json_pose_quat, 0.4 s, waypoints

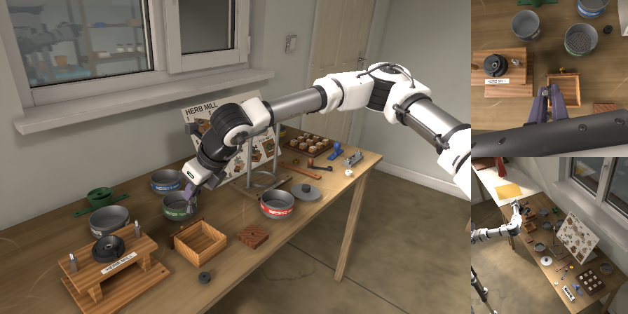R 802 157 194, 49 9 -87, 18 -98 0, 9. Base. Camera 319 528 590, 61 -66 -45, -73 -69 2
{"arm": {"position": [0.802, 0.157, 0.194], "rotation": [0.025, -0.963, -0.087, -0.256], "gripper": 0.009}, "base": [0.000, 0.000, 0.000]}

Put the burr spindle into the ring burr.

{"arm": {"position": [0.871, 0.304, 0.199], "gripper": 0.000}}
